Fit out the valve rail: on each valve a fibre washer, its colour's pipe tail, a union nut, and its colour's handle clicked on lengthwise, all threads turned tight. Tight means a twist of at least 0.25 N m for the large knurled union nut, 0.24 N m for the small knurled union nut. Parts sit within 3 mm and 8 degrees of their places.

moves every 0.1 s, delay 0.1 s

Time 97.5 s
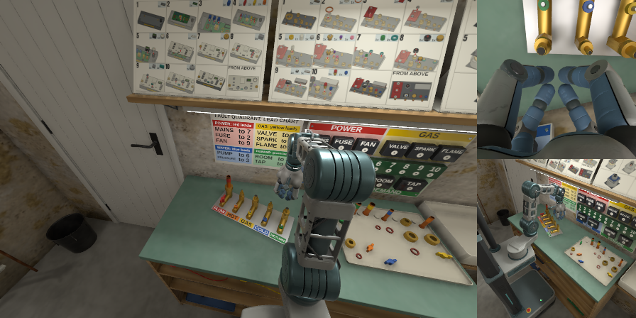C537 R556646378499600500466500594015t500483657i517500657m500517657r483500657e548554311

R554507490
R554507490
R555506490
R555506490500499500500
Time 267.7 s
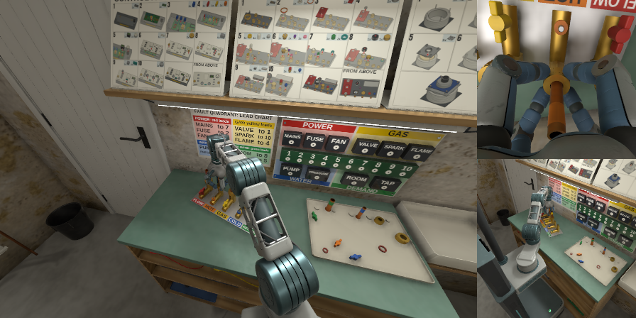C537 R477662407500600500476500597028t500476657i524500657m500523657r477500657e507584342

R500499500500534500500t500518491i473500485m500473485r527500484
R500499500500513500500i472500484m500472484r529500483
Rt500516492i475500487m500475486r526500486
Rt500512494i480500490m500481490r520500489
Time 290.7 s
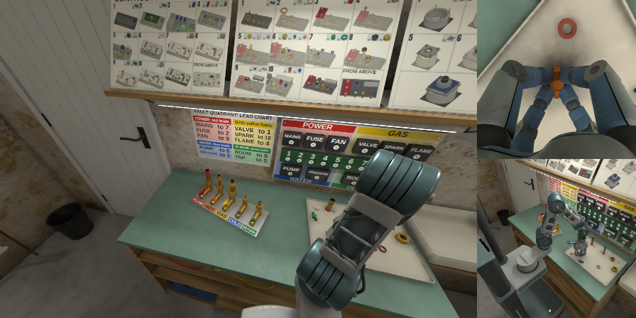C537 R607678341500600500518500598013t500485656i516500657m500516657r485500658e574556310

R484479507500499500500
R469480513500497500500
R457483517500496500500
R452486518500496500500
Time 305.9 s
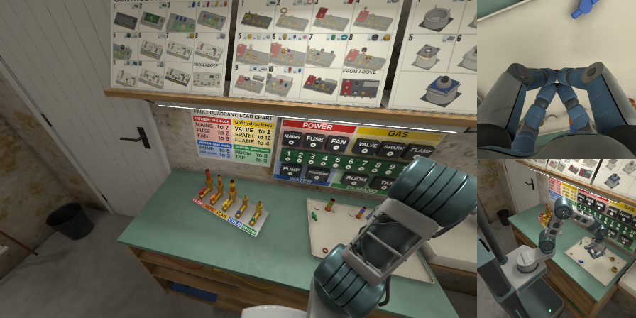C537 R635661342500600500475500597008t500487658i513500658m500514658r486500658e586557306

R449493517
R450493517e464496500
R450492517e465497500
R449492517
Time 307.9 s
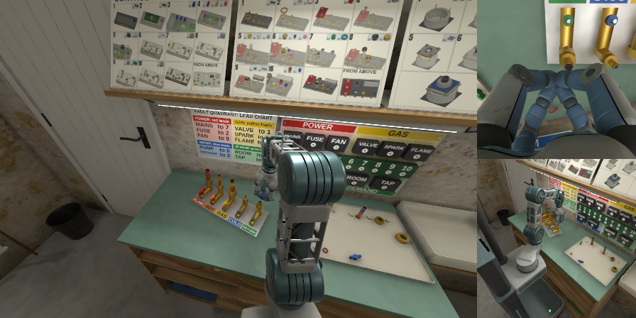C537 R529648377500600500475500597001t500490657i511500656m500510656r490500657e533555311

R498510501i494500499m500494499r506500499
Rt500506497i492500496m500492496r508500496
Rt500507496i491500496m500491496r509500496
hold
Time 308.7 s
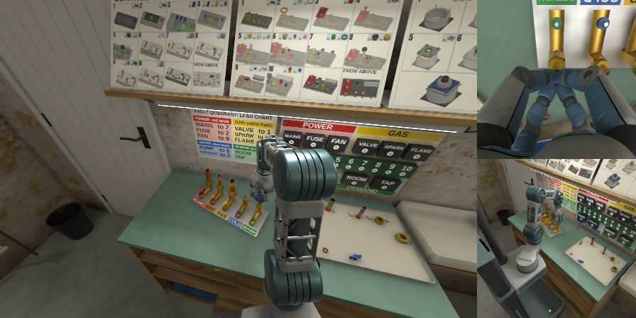C537 R527651378500600500475500597004t500489659i512500659m500512659r488500659e532556313

R518500505t500434499i569500499m500569498r430500498
R519500505r447500494
R519500505t500475493i529500493m500530493
R519500505
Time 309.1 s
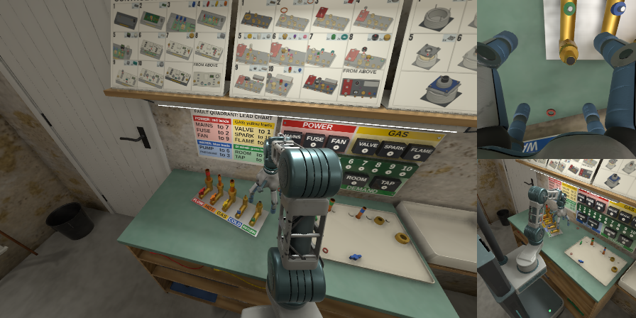C537 R534651380500600500475500597136t500422660i577500660m500577660r422500660e535556315

R520500505t500496498
R520500505
R519500506i501500500
R519501506
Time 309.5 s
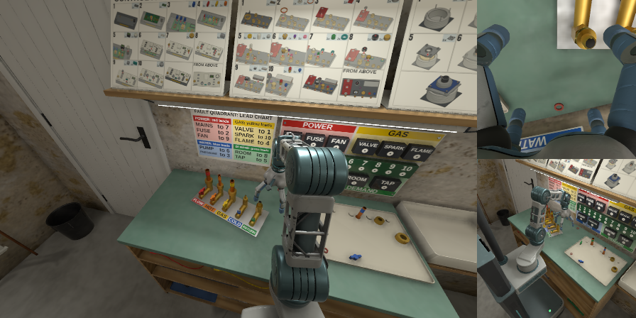C537 R542652383500600500475500597150t500416657i584500657m500584657r416500658e539556317

R519503505
R519505505
R518507505
R517510504
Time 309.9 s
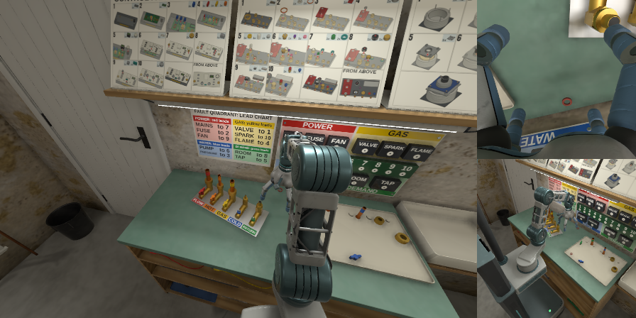C537 R550653385500600500475500597150t500416657i585500657m500584657r416500658e543557320

R516511504
R515513504
R513514504
R511516503
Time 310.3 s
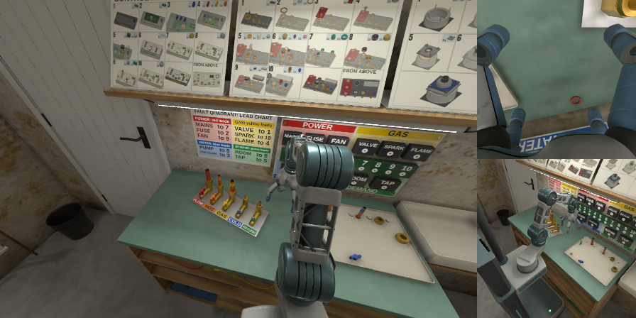C537 R557658387500600500475500597150t500416657i585500657m500584657r416500658e547559323

R510517502
R509517502
R509517502
R508517502
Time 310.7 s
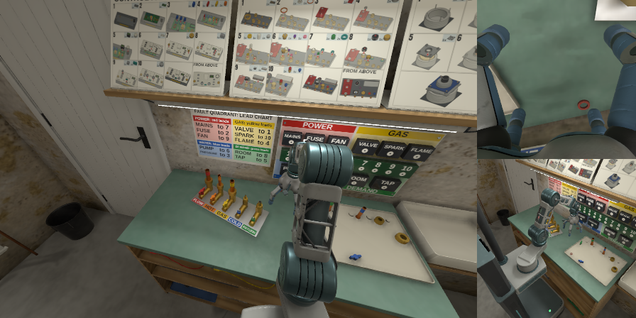C537 R561665388500600500475500597150t500416657i585500657m500584657r416500658e550561328

R508515502
R506511502
hold
R500501500
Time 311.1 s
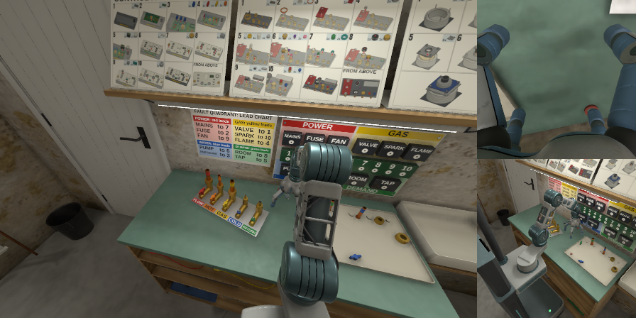C537 R564671389500600500475500597150t500416657i585500657m500584657r416500658e552564331

hold
hold
R501505504
R502510509
R503512514
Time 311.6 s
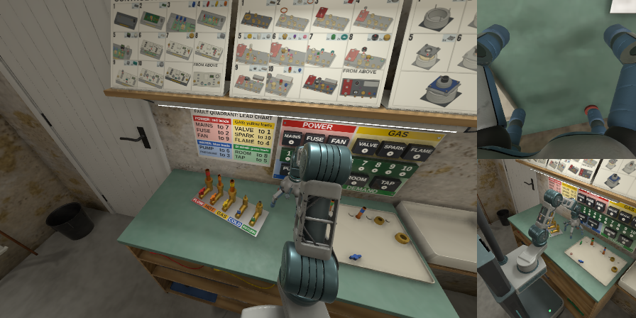C537 R564672389500600500475500597150t500416657i585500657m500584657r416500658e552564332

R503511515
R503508514
R503506513
R502506508
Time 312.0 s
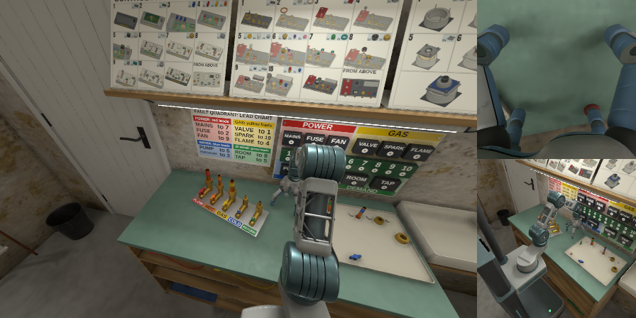C537 R565676395500600500475500597150t500416657i585500657m500584657r416500658e554569338

R501508502
R500505495
R499502488
R497500484
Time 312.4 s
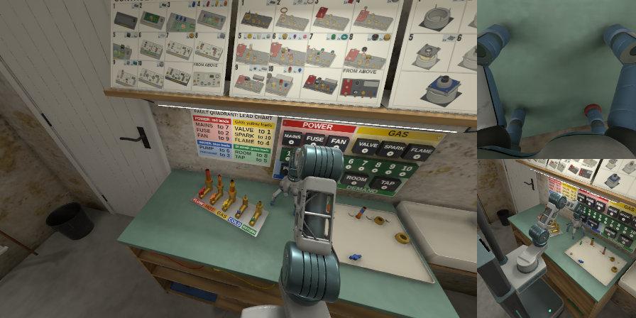C537 R565679397500600500475500597150t500416657i585500657m500584657r416500658e554571340

R497499483
R497500483
R498500482
R498500482
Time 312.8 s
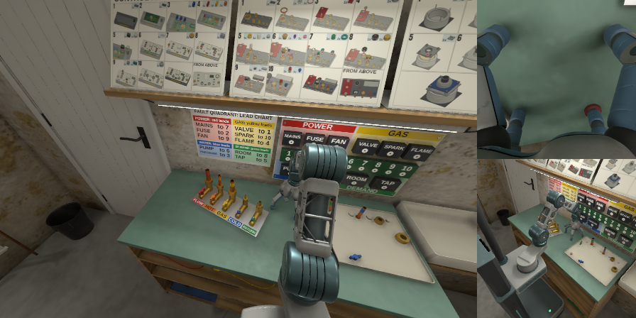C537 R564679390500600500475500597150t500416657i585500657m500584657r416500658e553567336

R498500483
R497500483
R497500483
R497500483
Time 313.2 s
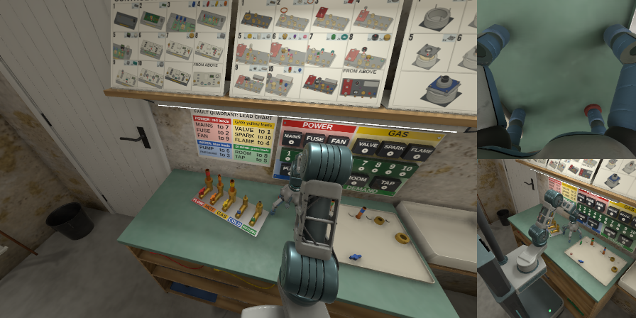C537 R564679382500600500475500597150t500416657i585500657m500584657r416500658e552564331

R498500486
R499499492
R500500497
hold
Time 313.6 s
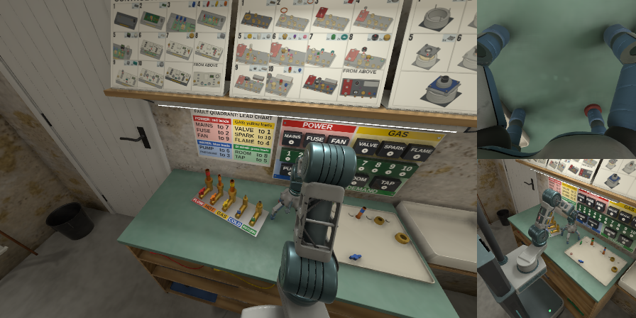C537 R563679377500600500475500597150t500416657i585500657m500584657r416500658e552562328

hold
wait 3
R501499501
hold
hold
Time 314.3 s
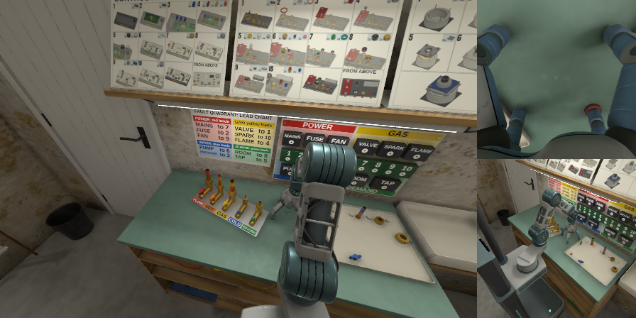C537 R563679377500600500475500597150t500416657i585500657m500584657r416500658e552562328

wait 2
R500494500
R500487500t500507500i494500500m500494500r505500500
R499484501t500513500i488500500m500488500r511500500
R499486503500499500500t500512500i488500500m500488500r511500500
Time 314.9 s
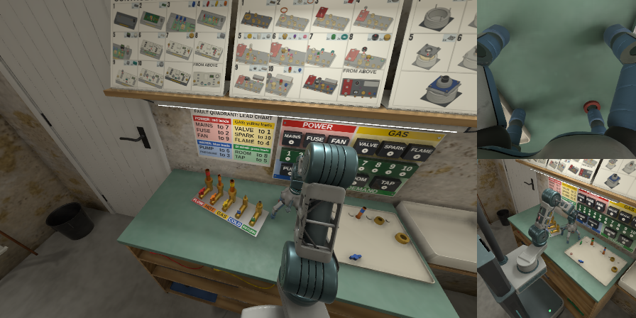C537 R563676377500600500475500597147t500417657i584500657m500583657r417500658e551561326

R498491506t500512500i488500500m500488500r511500500
R498495508500498500500t500512500i488500500m500488500r511500500
R498497509500498500500t500512500i488500500m500488500r511500500
R498498508500498500500t500512500i488500500m500488500r511500500
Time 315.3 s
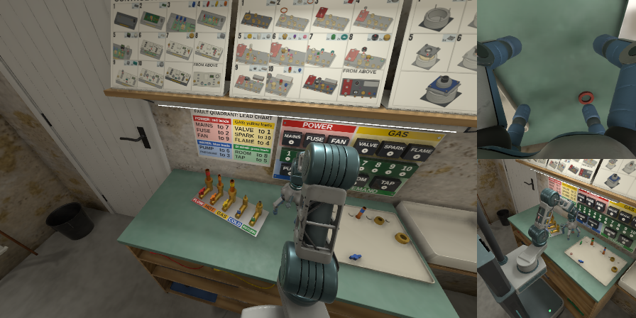C537 R562672379500600500473500596116t500434657i569500658m500569657r430500658e551560325

R498498508500498500500t500512500i488500500m500488500r511500500
R498498509500498500500t500512500i488500500m500488500r511500500
R498498509500498500500t500512500i488500500m500488500r512500500
R498498509500498500500t500512500i488500500m500488500r512500500
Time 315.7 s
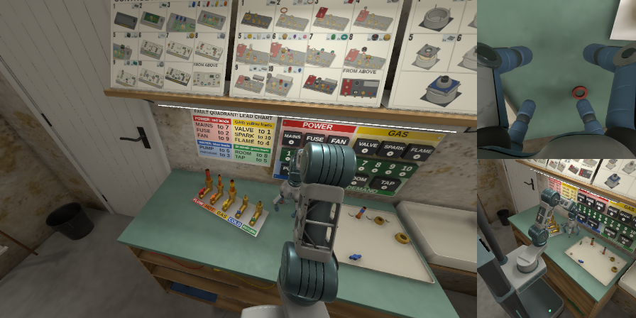C537 R561671383500600500470500595087t500449657i555500658m500555658r443500658e550561327

R498497509500498500500t500512500i488500500m500488500r512500500
R498497509500498500500t500512500i488500500m500488500r513500500
R498498508500498500500t500512500i487500500m500488500r513500500
R498498508500498500500t500512500i487500500m500488500r513500500
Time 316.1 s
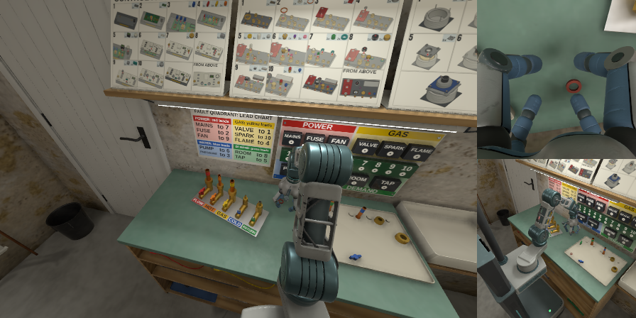C537 R560670387500600500468500595058t500464658i541500658m500541658r457500658e550562329

R498498509500498500500t500512500i487500500m500488500r513500500
R498498509500498500500t500511500i487500500m500487500r513500500
R498498508500497500500t500505500i488500500m500487500r514500500
R498498509t500504500i494500500m500494500r507500500
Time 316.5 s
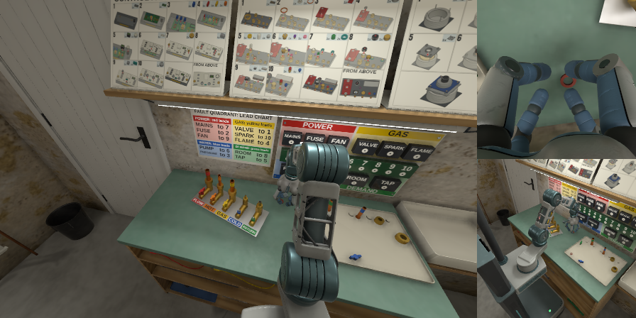C537 R559669390500600500465500594029t500479658i526500658m500527658r472500658e550564331

R498498509500498500500i495500500m500495500r506500500
R498498509500498500500t500505498i494500497m500495497r506500497
R498498509501498500500t500501500i498500500m500498500r502500500
R498498508501498500500t500499500r501500500
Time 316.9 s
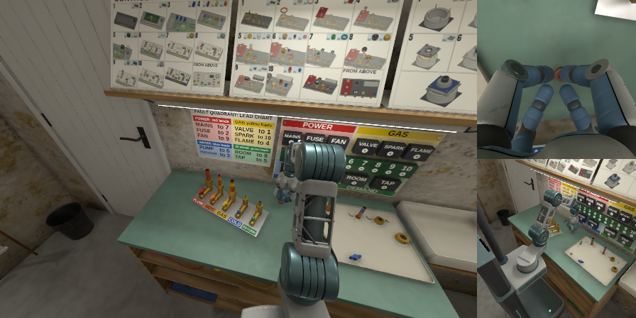C537 R558668394500600499461501592016t500483657i518500657m500518657r482500658e550565333

R498498508500498500500t500498501
R498498507
R499499504500499500500
hold
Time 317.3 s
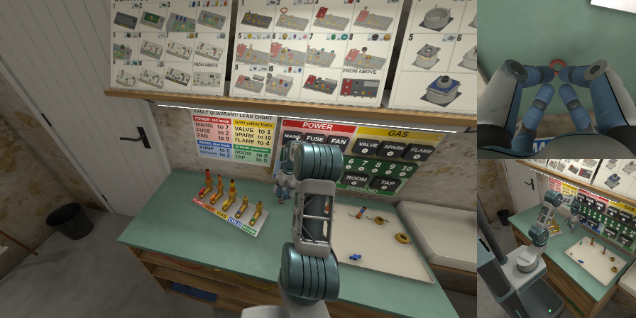C537 R558668397500600500459500591017t500482658i517500658m500518658r483500658e550566335

hold
R500506501
R500513501
R500520500
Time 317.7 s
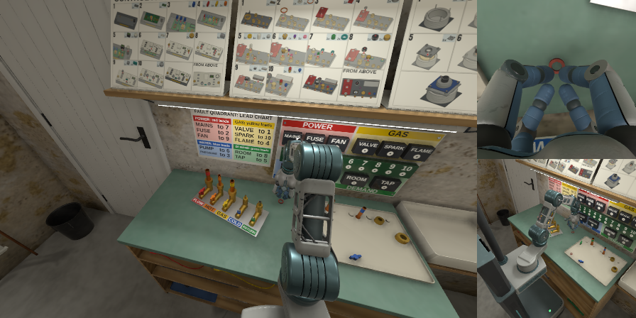C537 R557668398500600500459500591017t500482658i517500658m500518658r483500658e550567336

R500522500
R500519500
R500513500
R500507499
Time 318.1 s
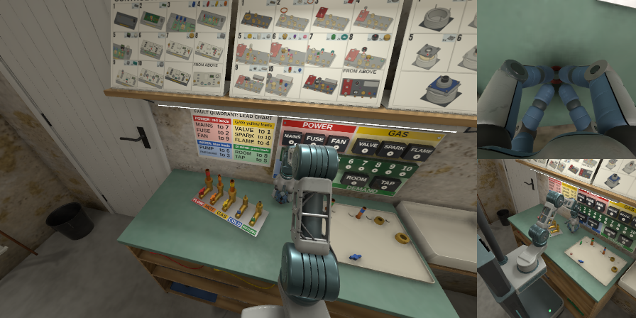C537 R557677398500600500459500591017t500482658i517500658m500518658r483500658e550570339

hold
hold
Rt500505500i494500500m500494500r506500500
hold
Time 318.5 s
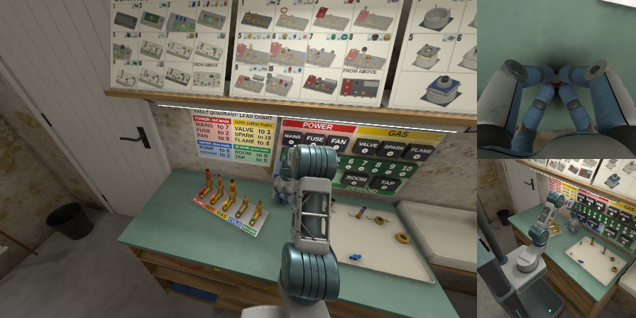C537 R557678398500600500459500591016t500483658i517500658m500518658r483500658e550570340

Rt500506500i494500500m500494500
Rt500506499i493500499m500494499r506500499
Rt500501499i498500499r501500499
Rt500507497i490500495m500490495r510500495
Rt500512493i482500489m500482489r518500489
Rt500517490i475500484m500476484r525500484
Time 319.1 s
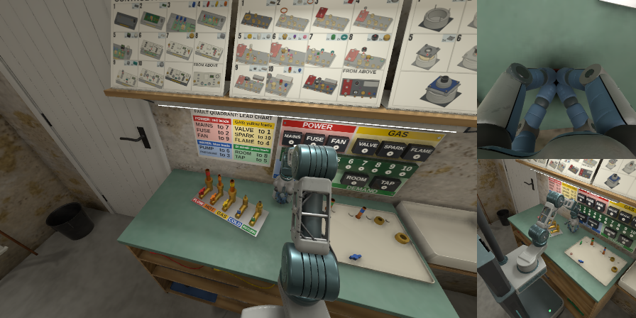C537 R557678398500600500459500591007t500487658i513500659m500513659r487500658e550570340

R501502500
R501498500r525500485
R501494500
R500488500
R500486500
R500487500
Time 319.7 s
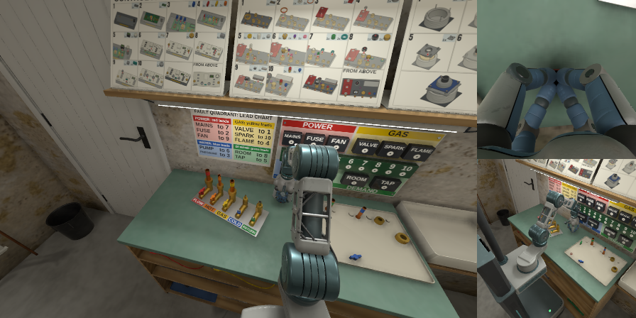C537 R558675398500600500459500591007t500487658i513500658m500513658r487500658e550569339

R500489500
R500494500
hold
hold
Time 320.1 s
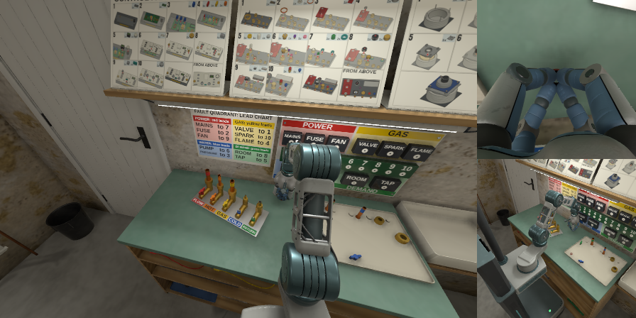C537 R557671398500600500459500591007t500487658i513500658m500513658r487500658e550568337

R500492500
R498484499
R488476493500502500500
R477473486500504500500
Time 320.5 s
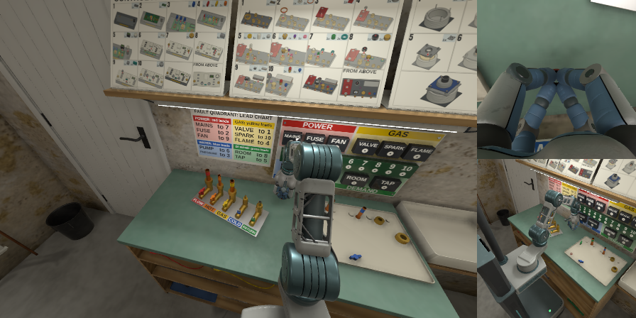C537 R557668397500600500459500591007t500487658i513500658m500513658r487500658e550566335

R467473479500505500500e477484474
R462474476500506500500
R459475475499506500500
R460476476499506500500
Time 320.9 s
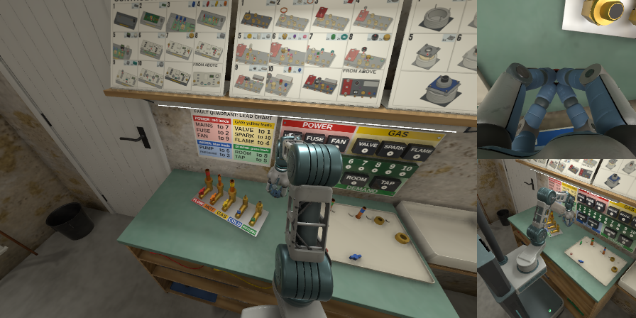C537 R545657390500600501465499594007t500487658i513500658m500513658r487500658e541560324

R462481477499506500500
R465487479499505501500
R477499486499503501500
R490510494
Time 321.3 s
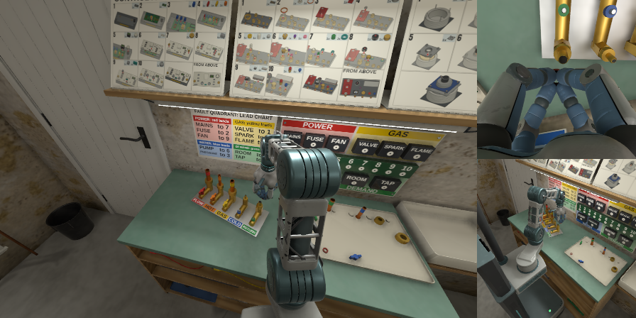C537 R529648380500600500473500596007t500487658i513500658m500513658r487500658e534555313

R497511498499501500500
hold
hold
hold
